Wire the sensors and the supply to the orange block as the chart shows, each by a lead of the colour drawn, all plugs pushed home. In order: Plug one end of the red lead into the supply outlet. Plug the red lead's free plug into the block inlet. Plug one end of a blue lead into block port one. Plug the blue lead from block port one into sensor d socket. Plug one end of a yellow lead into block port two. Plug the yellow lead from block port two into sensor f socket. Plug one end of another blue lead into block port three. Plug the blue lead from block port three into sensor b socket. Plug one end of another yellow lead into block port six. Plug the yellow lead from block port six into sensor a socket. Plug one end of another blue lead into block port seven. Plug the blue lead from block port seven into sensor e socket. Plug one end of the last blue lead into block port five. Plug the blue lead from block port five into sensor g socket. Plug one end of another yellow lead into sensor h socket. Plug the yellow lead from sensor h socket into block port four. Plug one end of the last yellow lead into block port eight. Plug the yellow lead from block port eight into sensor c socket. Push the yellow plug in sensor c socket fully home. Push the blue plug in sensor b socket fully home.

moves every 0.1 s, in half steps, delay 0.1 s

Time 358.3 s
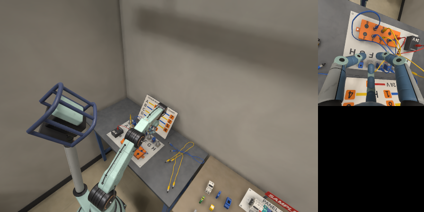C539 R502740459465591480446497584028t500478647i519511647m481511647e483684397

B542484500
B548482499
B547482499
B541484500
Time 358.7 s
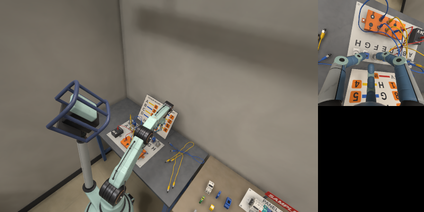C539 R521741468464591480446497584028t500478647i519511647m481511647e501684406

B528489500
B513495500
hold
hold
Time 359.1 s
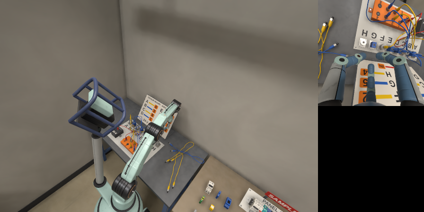C539 R531741473464591480446497584028t500478647i519511647m481511647e509684410

hold
hold
hold
hold
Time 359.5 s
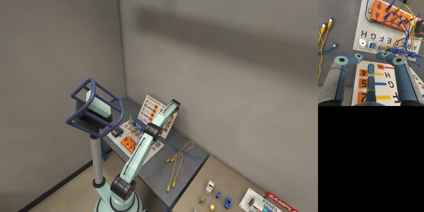C539 R530741473464591480446497584028t500478647i519511647m481511647e509684410

hold
hold
R499500492488530500500
R499500482476562498500
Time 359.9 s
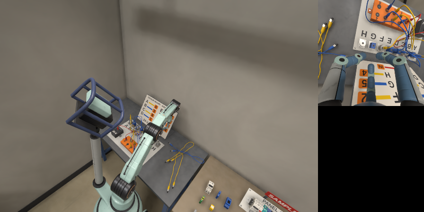C539 R530741473464591480448498586028t500478647i519511647m481511647e509684410

R500500465472570499500
R503502452472566499500
R515502440469568500500
R529504430469570500500
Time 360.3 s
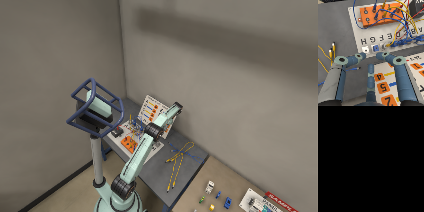C539 R530741464455588483498518598028t500478647i519511647m481511647e511677402

R548508430467570500500
R561510432465568502500
R574512439465568504500
R585516449465566504500
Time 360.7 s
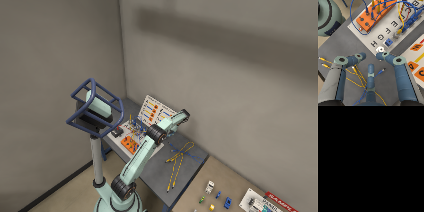C539 R539742451447584487541538583028t500478647i519511647m481511647e515674396

R589530462465564504500
R586548477467560504500
R574572493469554504500
R562588505473548505500
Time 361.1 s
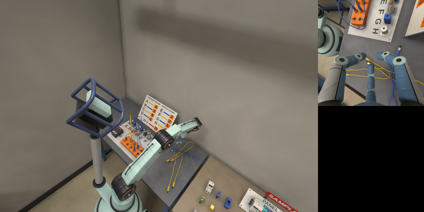C539 R560751442439579494573558536028t500478647i519511647m481511647e532689394

R549598511475544503500
R536596513479536502500
R520582512487522502500
R507562507496510501500
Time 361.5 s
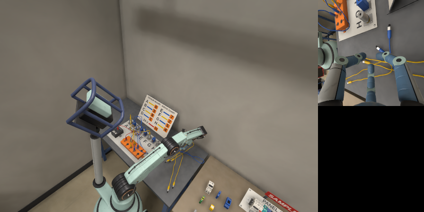C539 R570771445436577499576564502028t500478647i519511647m481511647e540708396

R499546504
R496530501
R498514500
R500504500
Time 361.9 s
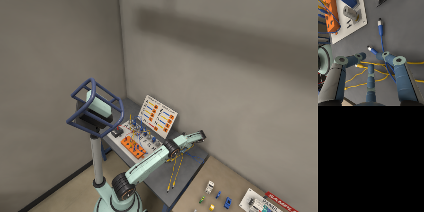C539 R570780446435576500576565500028t500478647i519511647m481511647e541710397

hold
hold
hold
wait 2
R498498500
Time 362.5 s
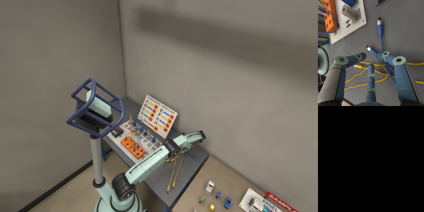C539 R570780446435576500576565500028t500478647i519511647m481511647e541710397

hold
hold
hold
R479518502500494500500
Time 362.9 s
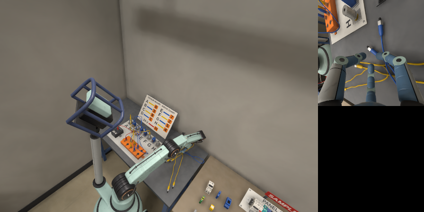C539 R569780445435576500576565500028t500478647i519511647m481511647e541710397

R461534503500488500500
R467534502
R484526501
R494522499
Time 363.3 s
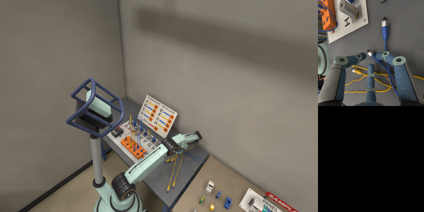C539 R563787446435576497576565504028t500478647i519511647m481511647e539708399

R496520499
R496516501
R498512502i500499500
R498510500m500501500
